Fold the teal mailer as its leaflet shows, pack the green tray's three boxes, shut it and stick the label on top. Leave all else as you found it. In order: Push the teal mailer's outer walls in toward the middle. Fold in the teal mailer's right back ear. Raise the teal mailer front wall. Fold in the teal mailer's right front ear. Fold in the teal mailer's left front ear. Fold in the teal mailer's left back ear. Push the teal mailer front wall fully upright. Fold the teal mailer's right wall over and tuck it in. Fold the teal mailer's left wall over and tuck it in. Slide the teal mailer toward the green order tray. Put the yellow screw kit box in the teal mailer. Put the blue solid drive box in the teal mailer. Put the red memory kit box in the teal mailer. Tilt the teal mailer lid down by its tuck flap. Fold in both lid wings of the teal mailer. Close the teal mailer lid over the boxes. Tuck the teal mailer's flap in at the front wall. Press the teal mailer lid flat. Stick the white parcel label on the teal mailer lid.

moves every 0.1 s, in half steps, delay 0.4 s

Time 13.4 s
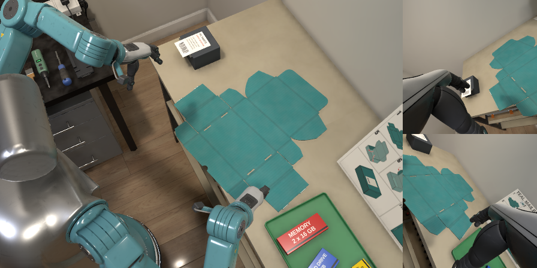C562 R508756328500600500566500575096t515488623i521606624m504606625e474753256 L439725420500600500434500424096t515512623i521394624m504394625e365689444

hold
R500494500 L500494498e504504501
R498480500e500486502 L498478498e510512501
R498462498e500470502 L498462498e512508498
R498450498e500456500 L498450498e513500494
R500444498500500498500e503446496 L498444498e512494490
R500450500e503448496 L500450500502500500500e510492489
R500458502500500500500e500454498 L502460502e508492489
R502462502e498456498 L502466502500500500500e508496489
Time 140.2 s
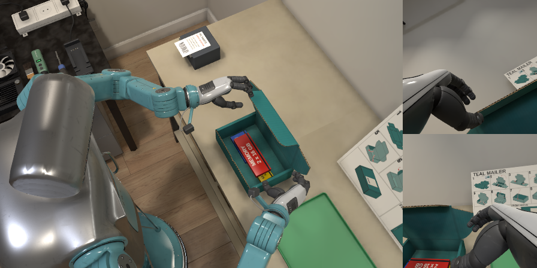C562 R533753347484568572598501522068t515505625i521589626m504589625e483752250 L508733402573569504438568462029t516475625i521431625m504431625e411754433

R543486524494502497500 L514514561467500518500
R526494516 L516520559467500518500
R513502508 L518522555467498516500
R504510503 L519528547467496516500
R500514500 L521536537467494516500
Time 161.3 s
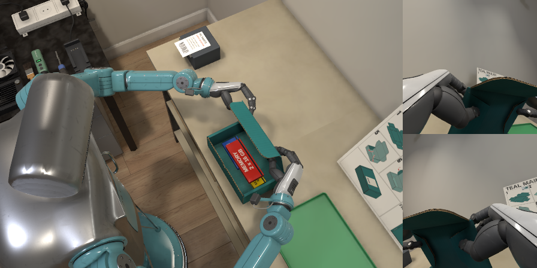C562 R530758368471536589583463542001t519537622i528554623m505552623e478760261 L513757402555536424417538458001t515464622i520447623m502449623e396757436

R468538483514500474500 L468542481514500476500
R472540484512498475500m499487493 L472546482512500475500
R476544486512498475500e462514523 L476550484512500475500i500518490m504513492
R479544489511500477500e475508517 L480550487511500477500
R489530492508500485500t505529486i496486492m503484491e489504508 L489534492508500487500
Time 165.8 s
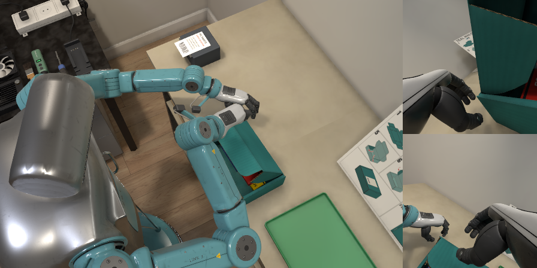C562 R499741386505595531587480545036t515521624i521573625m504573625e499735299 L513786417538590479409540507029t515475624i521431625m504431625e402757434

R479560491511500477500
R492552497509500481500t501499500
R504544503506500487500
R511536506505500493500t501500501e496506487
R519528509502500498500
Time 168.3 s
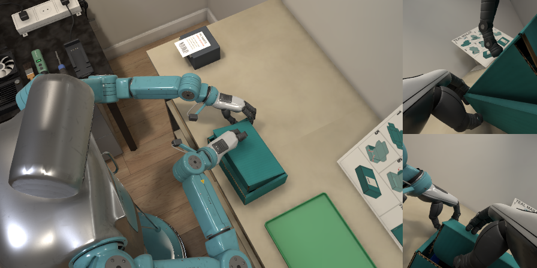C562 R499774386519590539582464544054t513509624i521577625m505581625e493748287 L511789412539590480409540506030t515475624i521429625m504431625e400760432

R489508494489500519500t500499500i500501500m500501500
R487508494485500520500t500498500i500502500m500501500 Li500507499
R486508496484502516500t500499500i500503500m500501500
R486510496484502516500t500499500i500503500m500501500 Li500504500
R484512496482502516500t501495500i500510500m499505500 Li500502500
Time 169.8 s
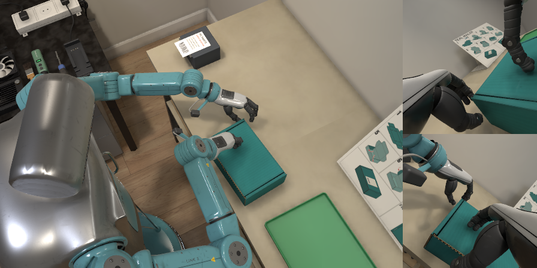C562 R492780383497599512588497547071t515504625i521589625m504592625e493745296 L513787416538590480409540507028t515475624i521433625m504431625e402757433

R503500490m500494500 L492496515500496498500t500505500i500495500m500495500
R512482469m500494500 L467486548503490496500t500510500i500489500m500490500
R523462451m500496500 L445478575505482495500t500513500i500487500m500487500
R528452443m500501500 L435476584507480493500
R528452443m500503500 L447480571507484495500
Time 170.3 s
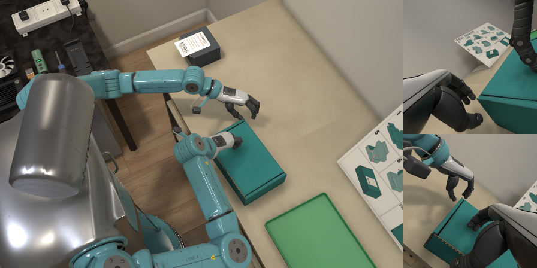C562 R492780383497599510588497547071t515504625i521589625m504592625e493745297 L514786417538590480409540507029t515475624i521432626m504431625e403757434

R528452445e523470451 L472490540
R523460453 L492498513500496500500
R514478474 L500500500500498500500
R503494492
hold
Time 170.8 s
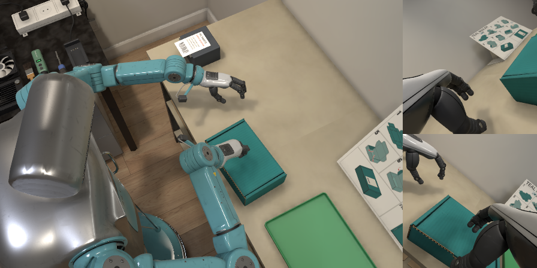C562 R497771371497599510588498547068t515504625i521589625m504587625e498742286 L502781434545589489411545496055t515488624i521418626m504418625e387755440

hold
B497500500
B486498500
B472495500
B463493500
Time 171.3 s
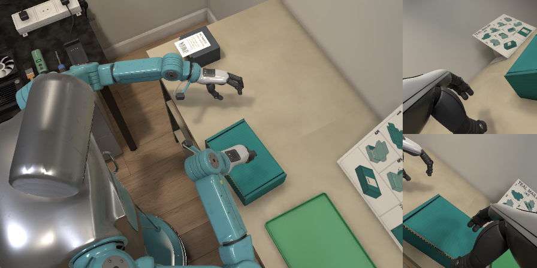C562 R500765365497599510588498547069t515504625i521589625m504589625e500738280 L501781436545589490411545495056t515489624i521418626m504417625e386755440

B465493499
B477495499
hold
hold
hold
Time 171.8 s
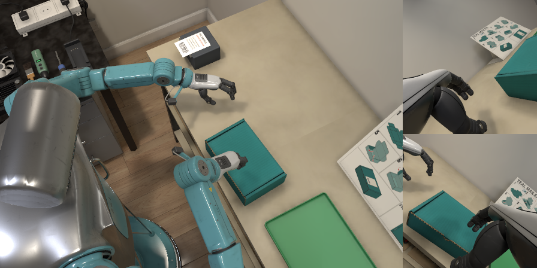C562 R492765359496599510588498547069t515504625i521589625m504589625e492738274 L493781430545589490411545495056t515489624i521418626m504417625e378755434

L500500500
hold
hold
hold
hold
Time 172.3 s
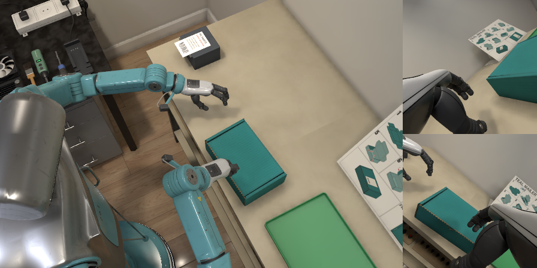C562 R487766355496599510588498547069t515504625i521589625m504589625e487738270 L488781426545589490411545495056t515489624i521418626m504417625e373755430

R516498500499486496500t500501500i500497500m500498500 L475482535500496498500
R534498501497472492500t500507500i500491500m500492500 L450466570502492498500
R542498502497466490500t500511500i500487500m500488500 L432464583505486495500
R542498502497466490500t500511500i500487500m500488500 L426470578505480493500
R542498502497466492500t500510500i500488500m500488500 L424476576507474491500
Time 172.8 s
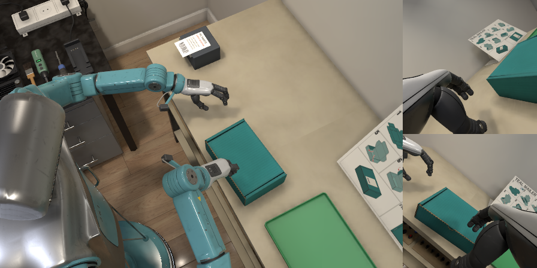C562 R487765355497599510588498547069t515504625i521589625m504589625e487738270 L488781426545589490411545495056t515489624i521418626m504417625e373755430

R542500502497464492500t500509500i500489500m500488500 L426480578509470491500
R542500502497466490500t500510500i500496500m500493500 L433484585509470491500
R540498500497466490500t500509500i500495500m500495500 L442484593509474493500
R540498502497466492500t500504499 L448486598509478495500
R542498502497466492500t501514496i500487497m500493498 L450484598507480495500
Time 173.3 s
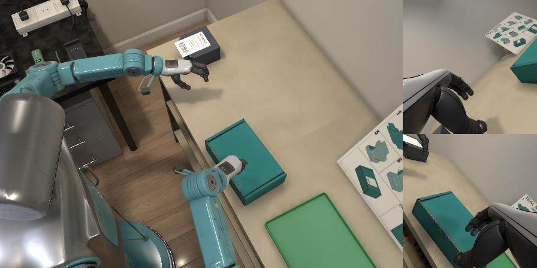C562 R497765355502600507571494570043t515516625i521574625m504575625e489733263 L471772446550586501415550484056t515489624i521418626m504417625e355747435

R542500502497466490500t500502500i500499500m500499500 L450480598507484497500
R540498500497466490500t501511498i500495499m500497499 L453480590505486497500
R540498500497466490500t499495502i500506502m500502501e508476497 L470486556504490499500
R542500500497464490500
R542500500497466490500t499494501i500504501 L500500502
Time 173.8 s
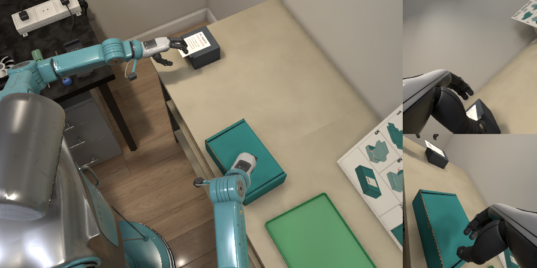C562 R509765356509599506545491589022t515528624i521564625m504566625e491729259 L456768471554582519424557469056t515489624i521418626m504417625e342743434

R542498502497466492500
R542498502497466492500
R542498502497464490500
R540500500497464490500
R538498499497468490500
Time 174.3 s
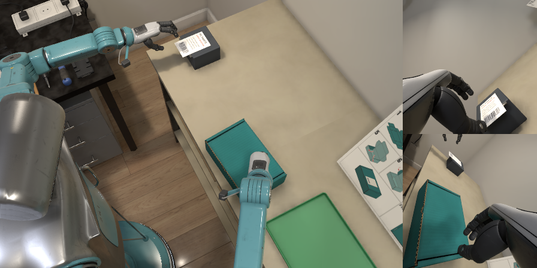C562 R520765356516598507513490599022t515528624i521565626m504565625e493724259 L449765483553581525427559466056t515489624i521418626m504417625e339737436

R524498501499480492500
R508500501499492496500
hold
hold
R500500500 L500516500504500488500t500496500i500503500m500503500
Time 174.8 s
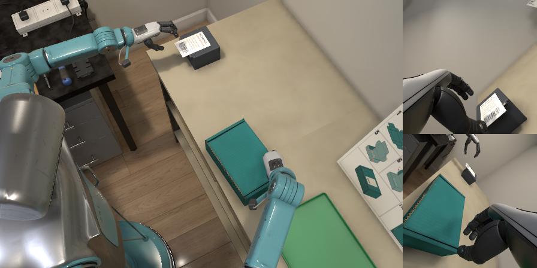C562 R531764357521597511482493598022t515528624i521565626m504565625e494722266 L449765483553581525427559466056t515489624i521418626m504417625e339738436

L500530500509500479500t500494500i500505500m500505500
L498540498512500473500
L500538498512500473500t500495500i500505500m500505500
L500540498512500475500t500496500i500505500m500505500
L500538500512498475500i500505500m500505500
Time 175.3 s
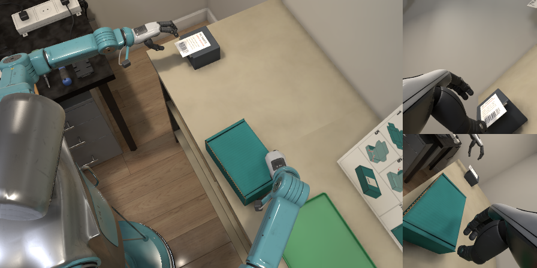C562 R532764357523597511478494597022t515528624i521565626m504565625e494722267 L449766483556579526428561467055t515488624i521418626m504418625e339739435

L502538500512498475500t500497500i500506500m500505500
L504534501512500475500t500497500i500506500m500505500
L508526501509500481500t500497500i500506500m500505500
L512520504506500489500t500496500i500506500m500505500
L519512507503500494500i500506500m500505500
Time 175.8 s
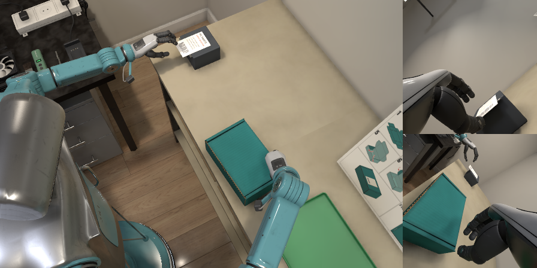C562 R532764357523597511478494597022t515528624i521565626m504565625e494722267 L450775483572561534445579474040t515481624i521426626m504426625e341750427

L525506512t500496500i500506500m500505500
L527502512t500496500i500506500m500505500
L525502512t500496500i500506500m500505500
L515502506t500496500i500506500m500505500
L506500503t500496500i500506500m500505500
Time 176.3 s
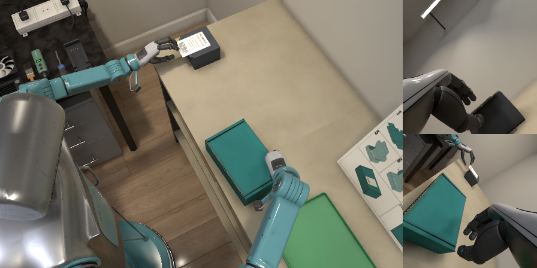C562 R532764357523597511478494597022t515528624i521565626m504565625e494722267 L453781484580547538457588480027t515477624i521435626m504433625e349756426

Lt500496500i500507499m500505500
Lt500496500m500505500
Lt500495500i500502499m500505500
Lt500495500m500505500
Lt500495500m500505500
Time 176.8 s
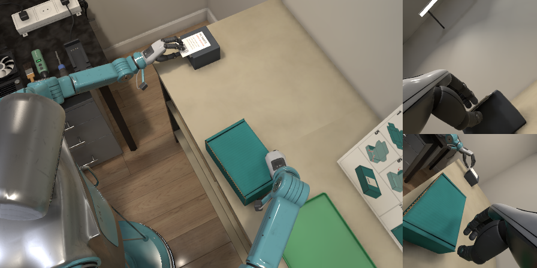C562 R532764357523597511478494597022t515528624i521565626m504565625e494722267 L458781486580547538458588480014t515472624i521444626m504441625e354756427

Lt500495500m500501500
L500500500t500495500i499500500m500500499
L500484500t500495500
L500462500t500494500
L498444500t500493498i500504499m500503499
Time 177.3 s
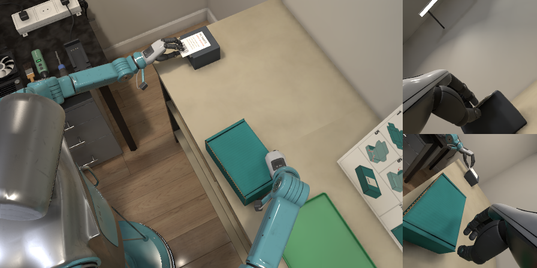C562 R532764357523597511478494597022t515528624i521565626m504565625e494722267 L458781486580547538458588480003t515465624i521446625m504447626e354756427

L494434499498500502500t502480491i499514494m500508497
L492422497497500506500t504468481i499523488m501512493
L495414495497500510500t505464478i498525486m501513492
L500416488494500511500m501513493
L506426475492500515500t505465480
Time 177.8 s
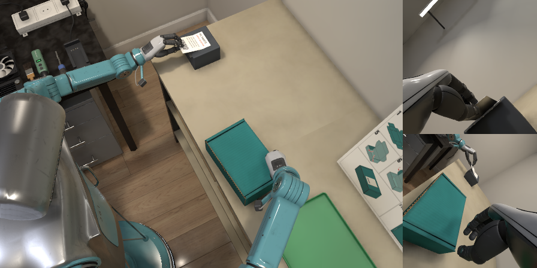C562 R532764357522597511478494597022t515528624i521565626m504565625e494722267 L458775486580547538457588480000t515460625i521446625m504447625e351755428

L521448452489500521500t505466480
L534464432486498524500
L542476421484498526500
L542480417484498526500
L542484415486498526500
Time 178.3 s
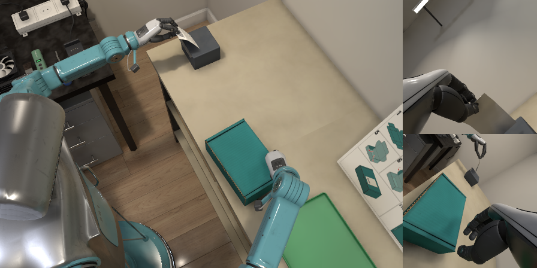C562 R532764357523597511478494597022t515528624i521565626m504565625e494722267 L457754483575556535449583476000t515457623i521448625m502449624e345751429

L545488413489498523500
L545492413492498517500
L543494411492500513500
L543496411494500511500
L543498411497498510500
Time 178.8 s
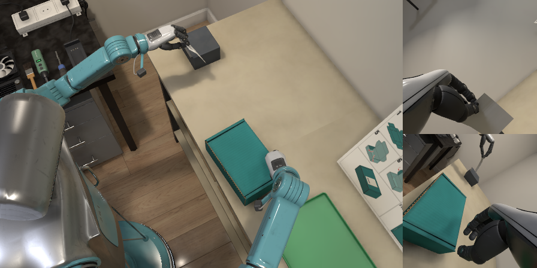C562 R532764357523597511478494597022t515528624i521565626m504565625e494722267 L467748463559576528433565465000t516458623i521448625m502450624e359759425

L543500413497498508500
L543498413497498506500
L543500411t504466480i498525486m503513493
L543502411499500504500
L543504411500500500500
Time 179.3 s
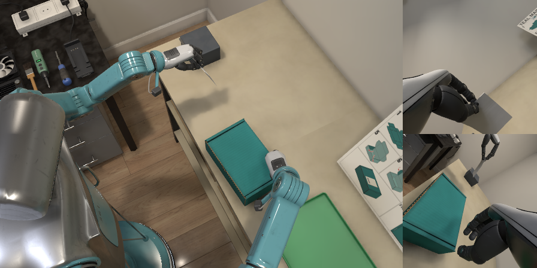C562 R532764357523597511478494597022t515528624i521565626m504565625e494722267 L478747439548584524426554460000t516458623i521448625m502450624e379764419

L541504411503498496500t503466480i498525486m500512493e541498467
L539508411505498491500e530492486
L539512413508498487500e526488500
L539518413511500481500m503513492e526486504
L539520413513500478500e523490491
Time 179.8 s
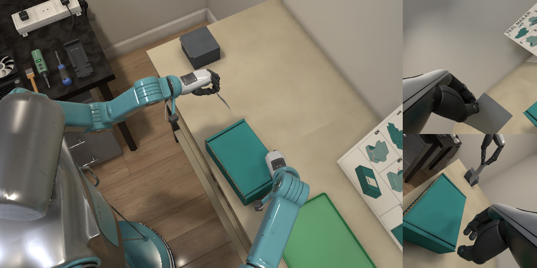C562 R532764357523597511478494597022t515528624i521565626m504565625e494722267 L489747416546586524425551458000t516458623i520449625m506450625e395766406

L539522413514498474500e519502464
L539524413516498472500m500512493e516510444
L537526410518500470500e517510438
L534524416518500472500e518504442
L522514449511500481500m502513492
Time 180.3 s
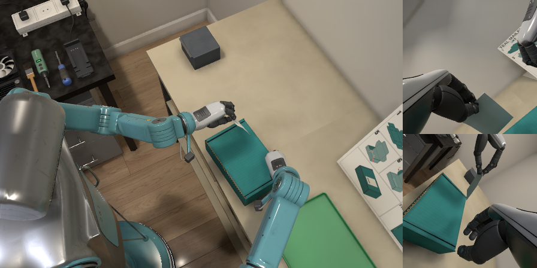C562 R532764357523597511478494597022t515528624i521565626m504565625e494722267 L501750393556577532434564462000t516458623i521449625m505450625e403764404

L507504481
hold
L500500502
hold
hold
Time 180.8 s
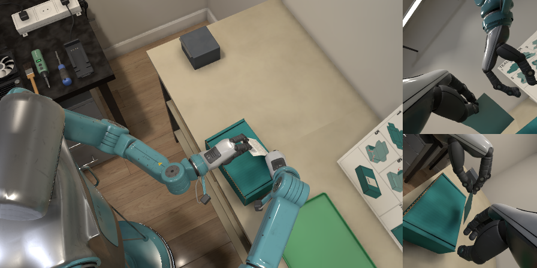C562 R532764357523597511478494597022t515528624i521565626m504565625e494722267 L510755373571556542452583472000t516458623i521449625m502450625e407765390

hold
L500500502t502466481
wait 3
L496500499
L492504499
L492518499
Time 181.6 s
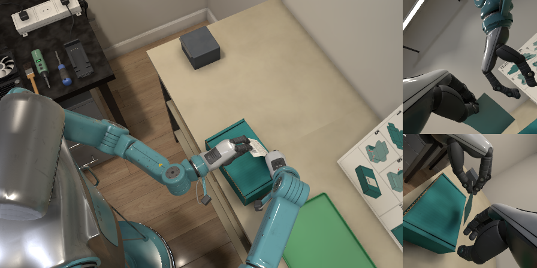C562 R532764357523597511478494597022t515528624i521565626m504565625e494722267 L510755373571556542452583472000t516458623i521449625m505450625e407765390

L496532499
L496534499
L494532497
L485532492
R497502506 L476534486
R482512530 L472538484
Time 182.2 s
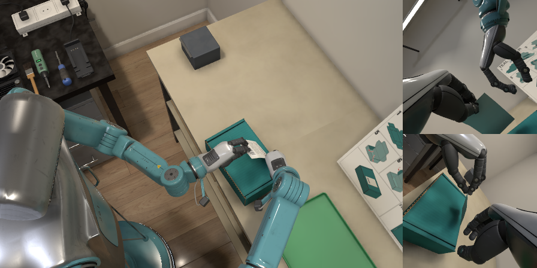C562 R532764357523597511478494597022t515528624i521565626m504565625e494722267 L509758372571556542452583472000t516458623i521449625m505450625e406766390

R465524558 L476540484
R458530571 L479544489e486508500
R460526567 L483542492
R474516543 L491528495
hold
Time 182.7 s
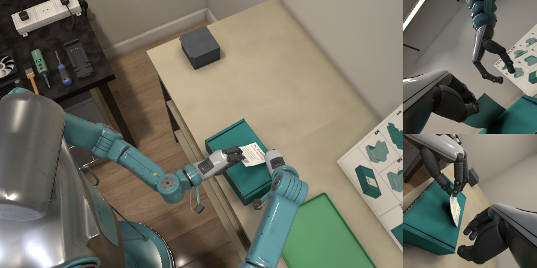C562 R531765359522597511478494597022t515528624i521565626m504565625e494722269 L504768370572556542452583472000t516458623i521449625m505450625e401769389

hold
hold
hold
Lt502467481i498525485m501514491
hold
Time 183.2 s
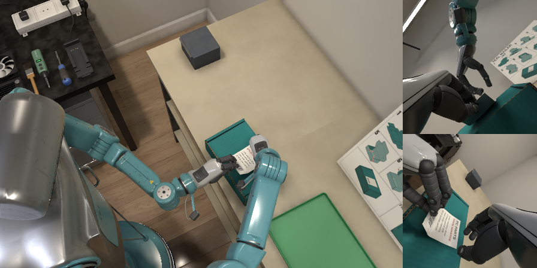C562 R523770372523597511478494597022t515528624i521565626m504565625e492725278 L501776368572556542452583472000t516458623i521449625m505450625e398770388

R502500500
hold
hold
hold
R492508511 L502500500500506500500
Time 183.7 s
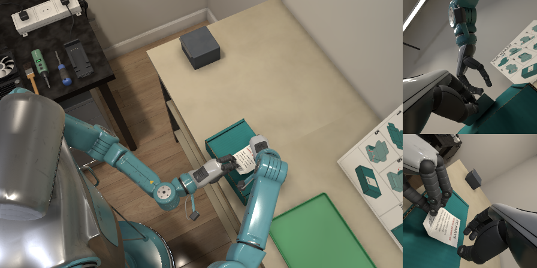C562 R523770372523597511478494597022t515528624i521565626m504565625e492725278 L501776368571556542452583472000t515458623i521449625m503450624e398770388

R487518522 L504500501500510500500
R482524528e495504523 L504500501500512500500
R484522526e495502521 L504500499500512500500
R492512517
hold
hold
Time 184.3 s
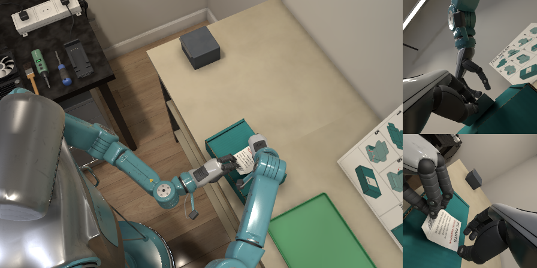C562 R522772374522597511478494597022t515528624i521565626m504565625e492726280 L501776368573556540451583473000t515458623i520449625m503450624e398770390

Lt502467482m502514490
R500502500 Lt501474488i499520490m502511493
R500514500 Lt500491497i500507497m501504498
R500524500 L502498500t500501500i500499500m498500500
R500526500 Li500498500m497499500
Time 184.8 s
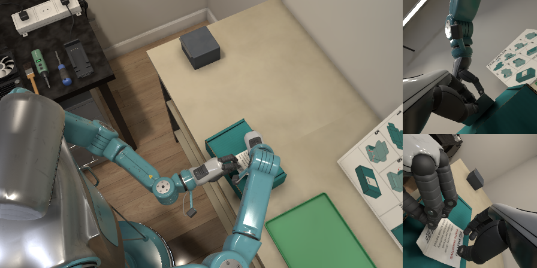C562 R520775378523597511478494597022t515528624i521565626m504565625e491726283 L502776367575556536449583476000t515458623i520449625m503450624e397770392

R498522500 L504496503t500501500i500498500m499498500
R498516500 L504494503t500502500i500498500m499497500
L506494503t500506500i500494500m499492500
Rt502500501 L504496503t500509500i500493500m500490500
L504498503t500510500i500493500
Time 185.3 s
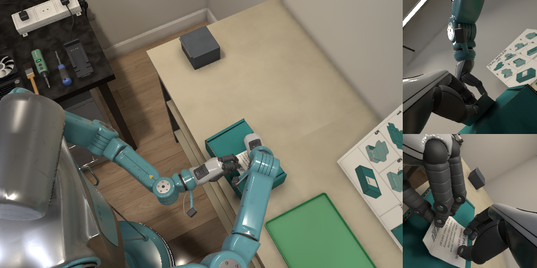C562 R520779378523597511478494597022t515528624i521565626m504565625e490728284 L502775367575556536450583476000t516460624i521447625m503449625e397770392

Lt500509500m501496501
Li500498501m501499501
Rt503500500 Lt499504500
hold
Lt499500501
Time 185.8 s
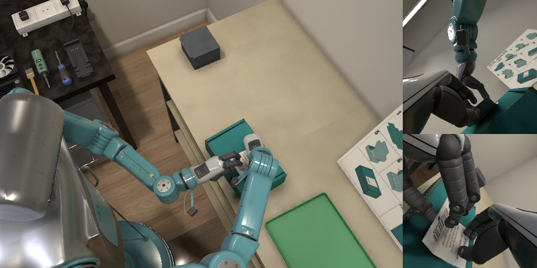C562 R520779378523597511478494597022t514528624i521565625m504565625e490728284 L503774368575556536450583476013t516468624i521440625m503439625e398769392

L500500500
R500514498t504500501 L498500500t499498501
L496502497t499497500
L494500497t499497500
Rt504499501 L493498495t499497500
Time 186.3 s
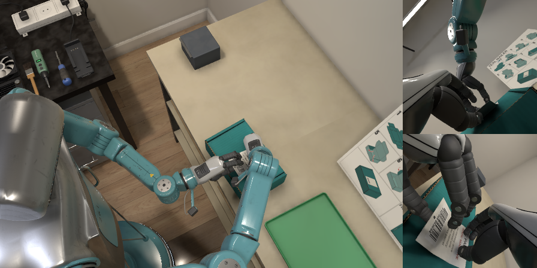C562 R520779378523597511478494597022t514528624i521565625m504565625e490728284 L503774368575556536450583476021t515474624i521438626m504438626e398769392

Rt504499500 L489498494t499497499
L485498492
L481496489
L482496487
Rt498498501 L488496488
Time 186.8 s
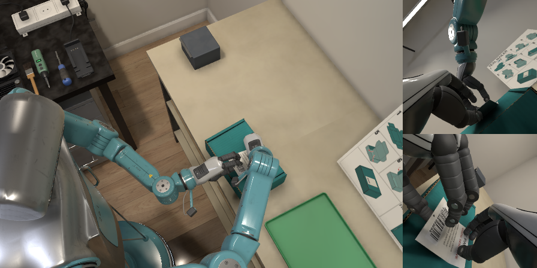C562 R520779378523597511478494597022t515528625i521565626m504565625e490728284 L502774367575556536450583476018t515471625i521438626m504438626e397770392

Rt496498501
Rt496497501
Rt496496501
Rt495496501
Rt496495501
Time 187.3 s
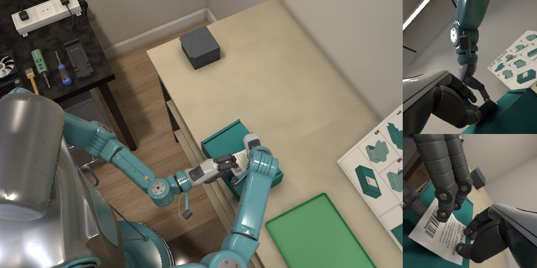C562 R519779378523597511478494597020t520530624i521565626m504565625e490728284 L499774366575556536450583476016t515469624i521438626m504438626e395771391

Rt496495501 Lt501500501
Rt496494501 L502502502
Lt501500500
R507518497t496494501 L502502502496500501500
R507520497t496493501 L502502502490500503500
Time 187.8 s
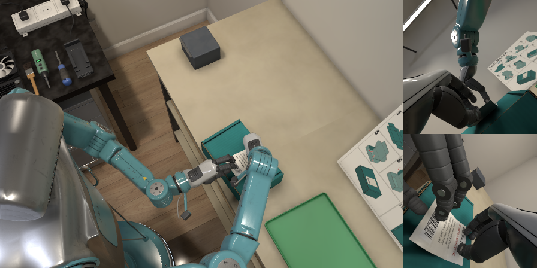C562 R519779378523597511478494597020t517530624i521565626m504565625e490728284 L498773365575556536450583476015t514469624i521438626m504438626e395771391

R505522497 L500504502481500503500
Rt496493501 L499508504477498505500
Ri500501500 L499508504475498506500
L500508502475498506500
Rt496493502 L498506502477498507500
L498506502479498505500
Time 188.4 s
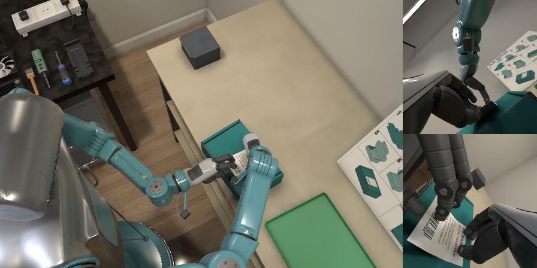C562 R519779378523597511478494597021t516529624i521565625m504565625e490728284 L498774365574559532449580470015t515468624i521438626m504438626e394771391

L498504500485498504500e498502500
L496502497492498503500
L498502500496498501500
hold
hold
